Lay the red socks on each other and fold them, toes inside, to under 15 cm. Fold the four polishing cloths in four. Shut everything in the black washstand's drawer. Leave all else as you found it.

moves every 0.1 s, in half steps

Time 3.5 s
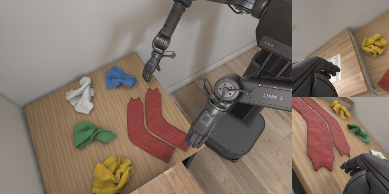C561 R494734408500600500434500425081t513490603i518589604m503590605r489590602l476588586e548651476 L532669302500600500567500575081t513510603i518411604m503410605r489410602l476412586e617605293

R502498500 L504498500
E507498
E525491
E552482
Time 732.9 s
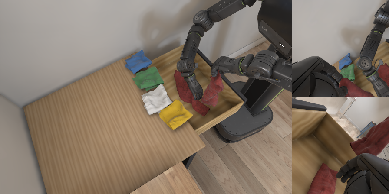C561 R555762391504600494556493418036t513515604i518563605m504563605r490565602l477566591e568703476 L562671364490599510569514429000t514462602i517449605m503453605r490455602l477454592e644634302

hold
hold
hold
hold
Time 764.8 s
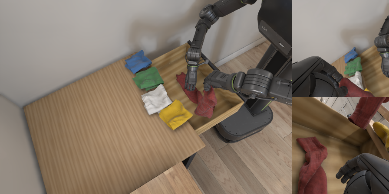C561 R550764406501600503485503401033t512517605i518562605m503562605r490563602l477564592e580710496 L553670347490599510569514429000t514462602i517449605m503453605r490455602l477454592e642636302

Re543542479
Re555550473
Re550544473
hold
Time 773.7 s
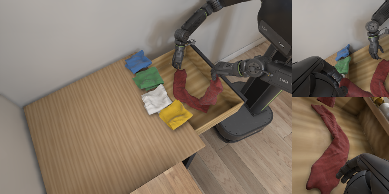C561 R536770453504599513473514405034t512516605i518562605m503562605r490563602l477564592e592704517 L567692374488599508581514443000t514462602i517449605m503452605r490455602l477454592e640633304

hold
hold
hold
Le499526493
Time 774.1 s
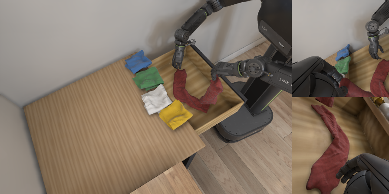C561 R536770453504599513473514405034t512516605i518562605m503562605r490563602l477564592e592704517 L567692374488599508581514443000t514462602i517449605m503452605r490455602l477454592e640633304

Le499554487
Le501580481
Le500588485
Le501590487
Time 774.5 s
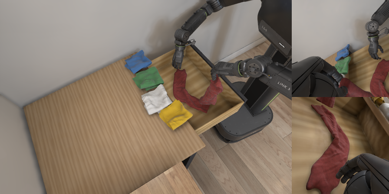C561 R536770453504599513473514405034t512516605i518562605m503562605r490563602l477564592e592704517 L567692375489599508581514443000t514462602i517449605m503452605r490455602l477454592e640643301

Le499592491
Le499592497
Le497592503
Le495574507
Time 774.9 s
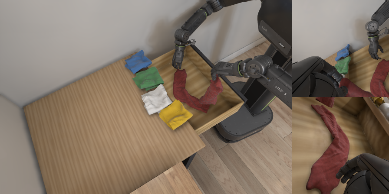C561 R536770453504599513473514405034t512516605i518562605m503562605r490563602l477564592e592705517 L568692374489599508581514443000t514462602i517449605m503452605r490455602l477454592e640657301

hold
hold
hold
hold
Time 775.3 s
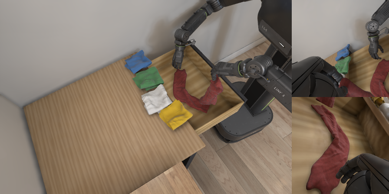C561 R536770453504599513473514405034t512516605i518562605m503562605r490563602l477564592e592704517 L567693374489599508581514443000t514462602i517449605m503452605r490455602l477454592e640663301

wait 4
L503498499508490497500
L501498498516480494500
L499498497522472489500
L499498497524468488500
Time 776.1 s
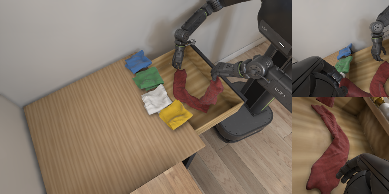C561 R536770453504599513473514405034t512516605i518562605m503562605r490563602l477564592e592704517 L567692374490599512585515449000t514461602i517449605m503452605r490455602l477454592e640664301

L499498497524466488500
L499498497524466488500
L499498497524468488500
L500498496526468489500
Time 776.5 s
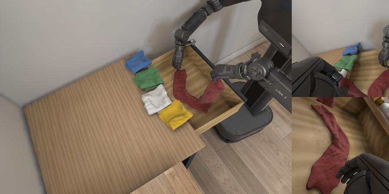C561 R536770453504599513473514405034t512516605i518562605m503562605r490563602l477564592e592704517 L567692374494597525594514470000t514461602i517449605m503452605r490455602l477454592e642665301

L500498496526468489500
L500498496526466489500
L499500497525468493500
L501500498523468497500
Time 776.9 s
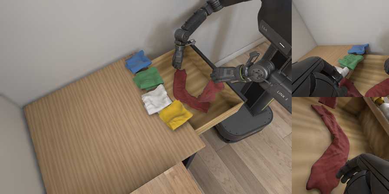C561 R536770453504599513473514405034t512516605i518562605m503562605r490563602l477564592e592704517 L566692374494592538599511489000t514461602i517449605m503452605r490455602l477454592e644667300

L501500498522470500500
L503500499521470502500
L503500499521470502500
L503500499521470502500
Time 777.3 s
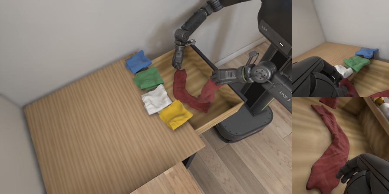C561 R536770453504599513473514405034t512516605i518562605m503562605r490563602l477564592e592704517 L566692374486587547599512507000t513461602i517449605m503452605r490455602l477454592e646670300

L502500496521468502500
L503500497520468504500r500501500
L503500499520470504500
L503500499522470505500e510518502
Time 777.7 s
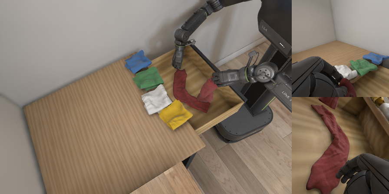C561 R536770453504599513473514405034t512516605i518562605m503562605r490563602l477564592e592704517 L566692374477581553596512525000t513461602i517449605m503452605r490456602l477454592e648673300

L503500499523470503500m501505498
L503502499521472502500
L502500501514478502500
hold
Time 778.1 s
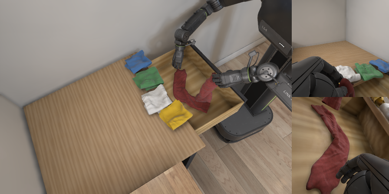C561 R536770453504599513473514405034t512516605i518562605m503562605r490563602l477564592e592704517 L566692374467575557591509540000t513461602i517449605m503452605r490456602l477454592e649676301

hold
hold
hold
hold
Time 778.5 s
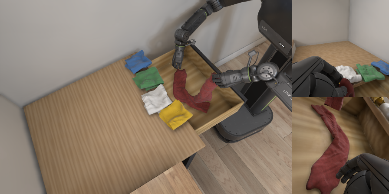C561 R536770453504599513473514405034t512516605i518562605m503562605r490563602l477564592e592704517 L565692374465574558590509543000t513461602i517449605m503452605r490456602l477454592e649677301

hold
hold
hold
hold
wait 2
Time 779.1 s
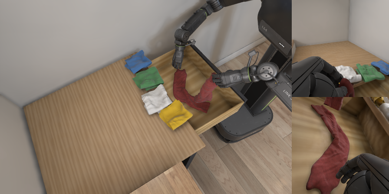C561 R536770453504599513473514405034t512516605i518562605m503562605r490563602l477564592e592704517 L565692374465574558590509543000t513461602i517449605m503452605r490456602l477454592e649677301

hold
hold
hold
hold
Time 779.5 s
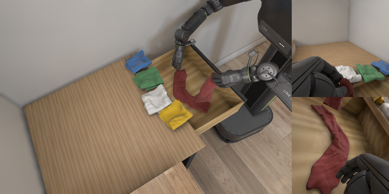C561 R536770453504599513473514405034t512516605i518562605m503562605r490563602l477564592e592704517 L565692374465574557590509543000t513461602i517449605m503452605r490456602l477454592e649677301

hold
hold
hold
hold
L504498495494510500500
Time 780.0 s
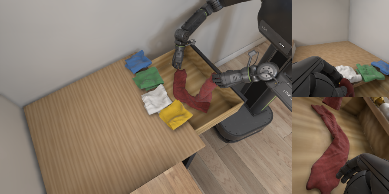C561 R536770453504599513473514405034t512516605i518562605m503562605r490563602l477564592e592704517 L565692374465574557590509543000t513461602i517449605m503452605r490456602l477454592e649677301

L505498489488520497500
L506498485482526497500
L507498483480530496500
L507498483480530496500
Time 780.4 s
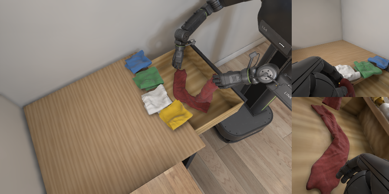C561 R536770453504599513473514405034t512516605i518562605m503562605r490563602l477564592e592704517 L566692372473579555595510531000t513461602i517449605m503452605r490456602l477454592e650673300

L505498483480532496500
L505498483480532496500
L507498483478532495500
L507498483478530495500
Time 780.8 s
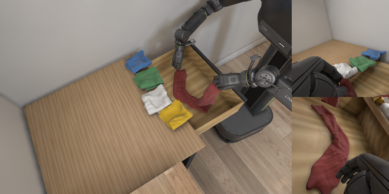C561 R536770453504599513473514405034t512516605i518562605m503562605r490563602l477564592e592704517 L567692369485586549599510513000t513461602i517449605m503452605r490456602l477454592e651669299

L506498485478530495500
L505502487479530498500
L506508492480528501500
L505512493480528502500
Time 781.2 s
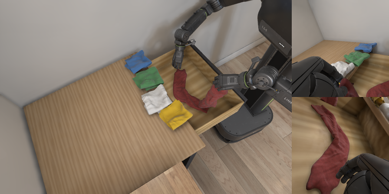C561 R536770453504599513473514405034t512516605i518562605m503562605r490563602l477564592e592704517 L568693367493591541599509496000t514461602i517449605m503452605r490456602l477454592e651667298

L507514494480526502500
L507514494479526504500
L507516494481526505500
L507516494481526505500
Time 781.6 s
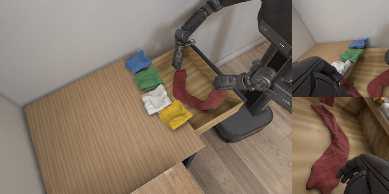C561 R536770453504599513473514405034t512516605i518562605m503562605r490563602l477564592e592704517 L569696365497595531598510480000t514461602i517449605m503452605r490456602l477454592e650666298

L506516496481526503500
L504516502486518503500e488496504
L501516509e485498505
L499516513496504500500
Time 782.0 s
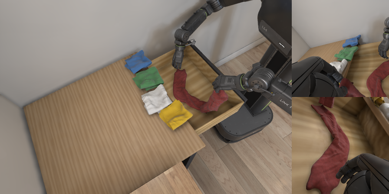C561 R536770453504599513473514405034t512516605i518562605m503562605r490563602l477564592e592704517 L569699365498597523595509469000t514461602i517449605m503452605r490456602l477454592e649666299

L498514516
L492510525497504501500
L488504534497508501500
L484500543495510502500
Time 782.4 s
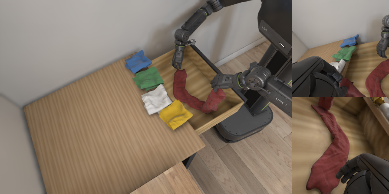C561 R536770453504599513473514405034t512516605i518562605m503562605r490563602l477564592e592704517 L568701368499598522594509467000t514461602i517449605m503452605r490456602l477454592e645667300

L483498547495512502500
L478502554495512502500
L474506558494512504500
L472508562494512504500
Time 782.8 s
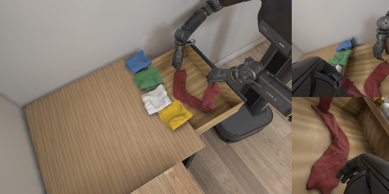C561 R536770453504599513473514405034t512516605i518562605m503562605r490563602l477564592e592704517 L564701376499598519591509460000t514461602i517449605m503452605r490456602l477454592e636668303

L471512564494512504500
L467520560494514504500
L461528557494514504500
L456534553494516504500
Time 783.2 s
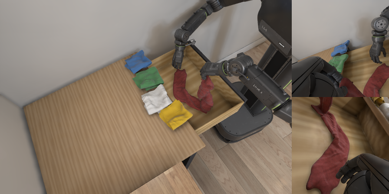C561 R536770453504599513473514405034t512516605i518562605m503562605r490563602l477564592e592704517 L559704386498599515588509453000t514461602i517449605m503453605r490456602l477454592e626671309

L454536553493516506500e442512545
L455538551493516506500
L458536550493516506500
L470526535
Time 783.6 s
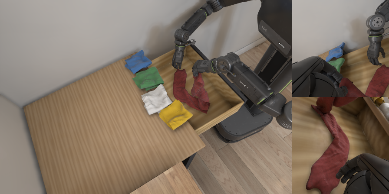C561 R536770453504599513473514405034t512516605i518562605m503562605r490563602l477564592e592705517 L551710394498599512583509445000t514461602i517449605m503453605r490456602l477454592e617673316

hold
hold
hold
hold
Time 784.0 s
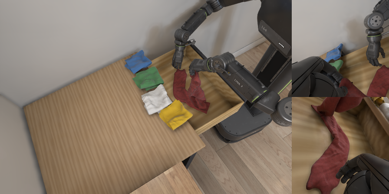C561 R536770453504599513473514405034t512516605i518562605m503562605r490563602l477564592e592705517 L549712396497599511582509443000t514461602i517449605m503453605r490456602l477454592e615674319

hold
hold
hold
hold
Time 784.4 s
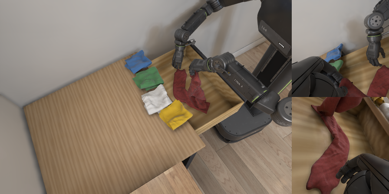C561 R536770453504599513473514405034t512516605i518562605m503562605r490563602l477564592e592705517 L549712396497599511582509443000t514461602i517449605m503453605r490456602l477454592e615674319

hold
hold
hold
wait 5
L488516514497508501500
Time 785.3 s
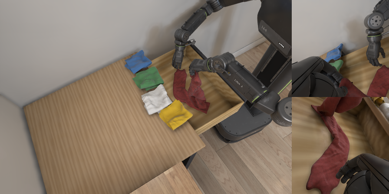C561 R536770453504599513473514405034t512516605i518562605m503562605r490563602l477564592e592705517 L549712396497599511582509443000t514461602i517449605m503453605r490456602l477454592e615674319

L473536528497514503500
L460550540494520504500
L456556544493522506500
L453556545492522508500
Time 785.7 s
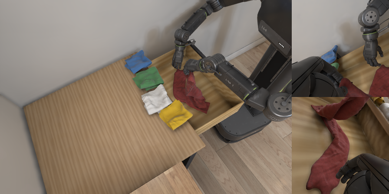C561 R536770453504599513473514405034t512516605i518562605m503562605r490563602l477564592e592705517 L543719401496600509576508436000t514461602i517449605m503453605r490456602l477454592e610676325

L456558544494522508500
L465560542498524506500
L474560541500528504500
L481560540501530503500
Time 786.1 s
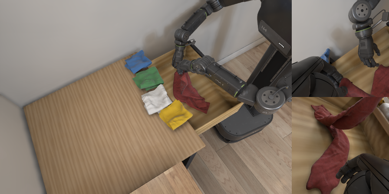C561 R536770453504599513473514405034t512516605i518562605m503562605r490563602l477564592e592705517 L536730409495600507565509425000t514461602i517449605m503453605r490456602l477454592e605680334

L486562540501530503500
L487560538503530503500
L489558537503530503500
L492540525503522503500e488518545
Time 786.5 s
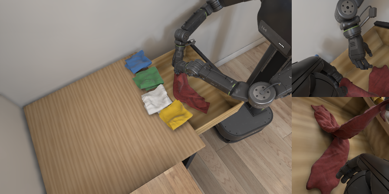C561 R536770453504599513473514405034t512516605i518562605m503562605r490563602l477564592e592705517 L534739415495599509552510415000t514461602i517449605m503453605r490456602l477454592e603686343

L496524514e493508527
L500508504
hold
hold
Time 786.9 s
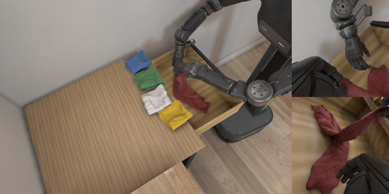C561 R536770453504599513473514405034t512516605i518562605m503562605r490563602l477564592e592704517 L533741416495599510549511413000t514461602i517449605m503453605r490456602l477454592e602686346

hold
hold
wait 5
R502498496491502507500
R500496496480506516500
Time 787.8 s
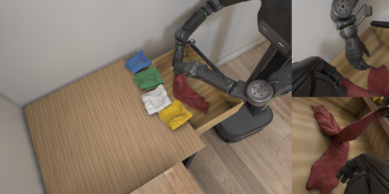C561 R536770453503599512473513405034t512516605i518562605m503562605r490563602l477564592e592704517 L533741416495599510549511413000t514461602i517449605m503453605r490456602l477454592e602686346

R500496494472508521500
R500494496469508524500
R500496496469508524500
R498496495469508524500
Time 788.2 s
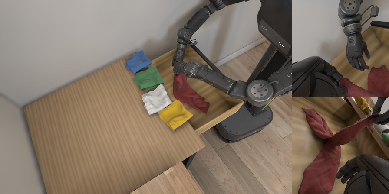C561 R535769452492600497469494405034t512516605i518562605m503562605r490563602l477564592e598704521 L533741416495599510549511413000t514461602i517449605m503453605r490456602l477454592e602686346

R499496493469510524500
R498492495469510524500 L502500501
R499474502467514523500 L504506506499502502500
R500454511467518521500 L504512510501506503500
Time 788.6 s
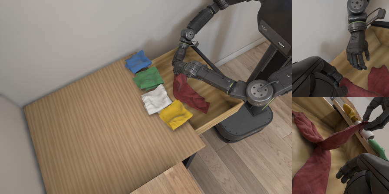C561 R534768450479596480466474410034t512516605i518562605m503562605r490563602l477564592e604706523 L533741417495599510549511413000t514461602i517449605m503453605r490456602l477454592e602687346

R502438516466520519500 L505516515501508503500
R503430519466520519500 L505518515503508503500
R503428519464520518500 L504518517503508503500
R502426520467520517500 L505520519504508506500
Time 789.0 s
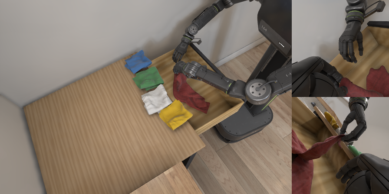C561 R534758452467588466460454421034t512516605i518562605m503562605r490563602l477564592e614706525 L533744419494599511545513411000t514461602i517449605m503453605r490456602l477454592e602689349

R510422524471518512500 L509532530506512507500
R515418528479514509500 L513544542507516509500
R520416530482510506500 L517552553509518510500
R522416531485506505500 L518556555509518510500
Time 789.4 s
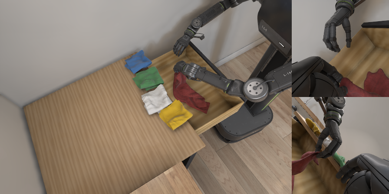C561 R535745457459581458456442431034t512516605i518562605m503562605r490563602l477564592e624706527 L534751425491598515537517409000t514461602i517449605m503453605r490456602l477454592e603694355

R522416531486506503500e539470525 L517556557509520510500
R523420527488506504500e538470524 L519556553509518510500
R518440518490504502500 L514540540508514508500e505520550
R511464509
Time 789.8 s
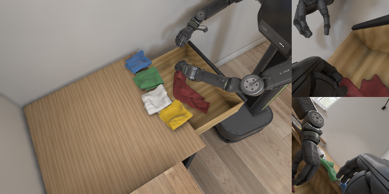C561 R538733461456577454455437437034t512516605i518562605m503562605r490563602l477564592e631702531 L537759434488597521527523407000t514461602i517449605m503453605r490456602l477454592e605700364

hold
hold
hold
hold
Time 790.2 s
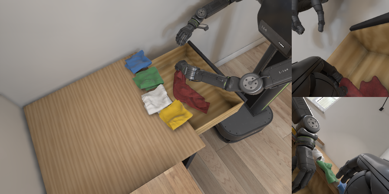C561 R538731462455576453455436438034t512516605i518562605m503562605r490563602l477564592e631701531 L537761435487597522525524406000t514461602i517449605m503453605r490456602l477454592e605700365

hold
hold
R503498497
L502496496
hold
hold
L503498499
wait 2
Le494490500
